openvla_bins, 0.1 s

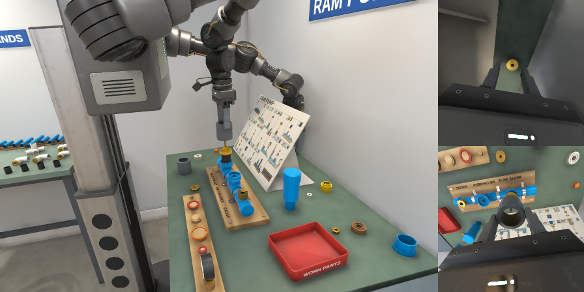R 18 -83 858, 6 92 38, -28 -35 90, 57. L 334 2 1124, 6 92 38, 98 -13 17, 44. Base. Camera 491, -6 -92 -38

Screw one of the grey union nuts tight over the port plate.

129 137 132 128 128 128 118 128 128 128 128 128 128 101 128 128 128
